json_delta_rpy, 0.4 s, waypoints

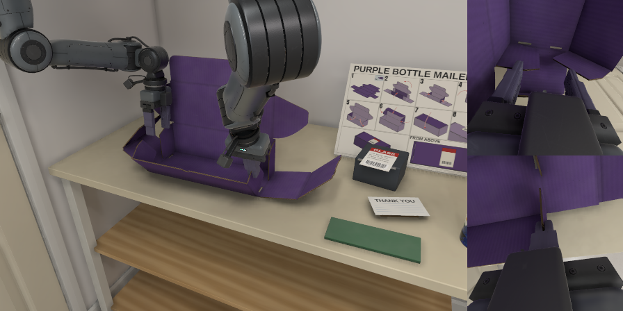R 211 -238 97, 37 1 -93, 3 -100 0, 2. L 292 123 121, -10 0 -99, -99 -4 10, 68. Base. Camera -510 -564 567, 78 41 -47, 45 -89 -3

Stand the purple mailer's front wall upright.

{"right": {"position": {"x": 34.8, "y": -1.4, "z": -2.2}, "rotation": {"roll": -1.0, "pitch": 16.8, "yaw": 0.1}, "grip": 0.00}, "left": {"position": {"x": -2.3, "y": 1.0, "z": -6.7}, "rotation": {"roll": 0.1, "pitch": 1.4, "yaw": 0.2}}, "base": {"forward": -0.2, "left": 0.1, "turn_left": 0.0}}
